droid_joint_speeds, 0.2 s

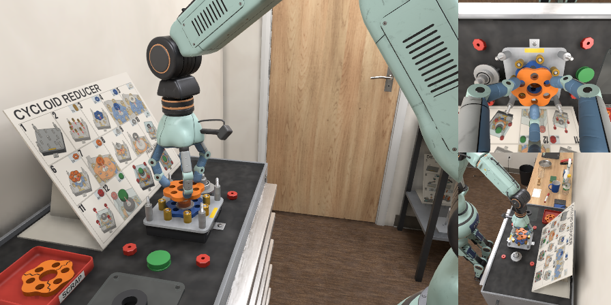R joints 20 22 96 2 57 -81, 467 -170 1055, -2 0 -100, 49 87 -1, 58, tips 0 -35 145, 33 19 146, -33 19 146. Torso joints 304. Base. Camera 222 431 1380, 22 -90 -37, -97 -24 0

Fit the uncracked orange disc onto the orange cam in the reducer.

[-0.03, 0.04, 0.07, 0.00, -0.12, 0.02, 0.70, 0.000, 0.000, 0.000, 0.000, 0.000, 0.000, 0.000, 0.000, 0.000, 0.000, 0.000, 0.000, 0.00]
